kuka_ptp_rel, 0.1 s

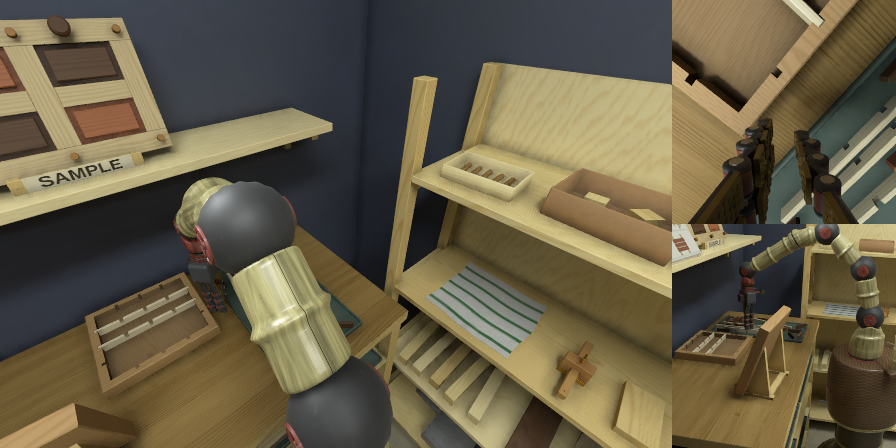R joints 24 15 25 85 0 56 -46, 579 -237 82, 0 1 -100, 37 -93 -1, 20. Torso joints 123. Base. Camera 17 113 771, 39 -71 -59, -88 -48 0

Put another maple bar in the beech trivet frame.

PTP_REL {A1 2.35, A2 1.80, A3 -0.71, A4 -2.05, A5 0.27, A6 1.04, A7 4.19}
